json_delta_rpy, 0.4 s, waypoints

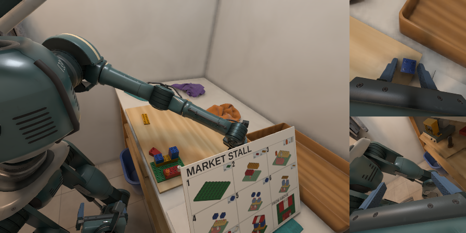R 191 -40 781, -48 77 -42, 87 36 -35, 110. L 700 231 834, 39 39 -83, 72 -70 1, 49. Base. Camera 413 -305 1361, -2 82 -57, 99 8 8

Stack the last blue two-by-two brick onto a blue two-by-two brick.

{"right": {"position": {"x": 0.0, "y": 0.0, "z": -0.1}}, "left": {"position": {"x": 0.0, "y": -0.5, "z": -0.7}, "rotation": {"roll": 0.0, "pitch": -0.1, "yaw": -0.1}, "grip": 0.09}, "base": {"forward": 0.1, "left": -0.1, "turn_left": 0.0}}
